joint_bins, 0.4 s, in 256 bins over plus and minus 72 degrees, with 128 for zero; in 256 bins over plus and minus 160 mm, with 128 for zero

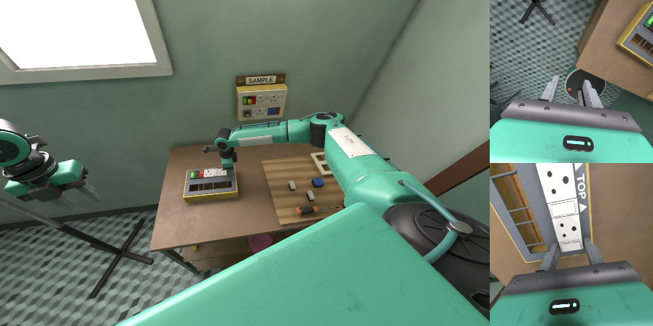R joints 74 32 -97 85 77 -74 -18, 628 -168 68, 0 -1 -100, 96 -29 0, 51. L joints 89 59 -81 119 93 -97 60, 498 278 316, 0 1 -100, -1 -100 -1, 48. Torso joints 704. Base. Head -24 49. Camera 128 -31 713, 60 -27 -75, -41 -91 0

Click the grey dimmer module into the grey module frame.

133 142 128 143 131 126 127 144 128 128 128 128 128 128 128 112 128 128 128 128 128 128
